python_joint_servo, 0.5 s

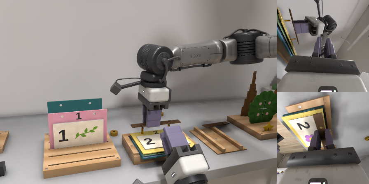R joints 79 34 -88 100 -101 87 13, 524 -136 78, 0 -1 -100, 79 -61 1, 17. L joints -2 4 -38 108 8 22 84, 417 -41 105, 66 -48 57, -46 34 82, 13. Torso joints 360. Base. Camera 212 406 343, 53 -80 -28, -83 -56 4
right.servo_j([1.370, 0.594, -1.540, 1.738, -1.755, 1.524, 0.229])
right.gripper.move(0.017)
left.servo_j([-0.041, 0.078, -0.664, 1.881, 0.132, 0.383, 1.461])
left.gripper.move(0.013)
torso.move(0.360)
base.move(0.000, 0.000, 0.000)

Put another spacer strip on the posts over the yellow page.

right.servo_j([1.362, 0.591, -1.545, 1.733, -1.764, 1.515, 0.227])
right.gripper.move(0.011)
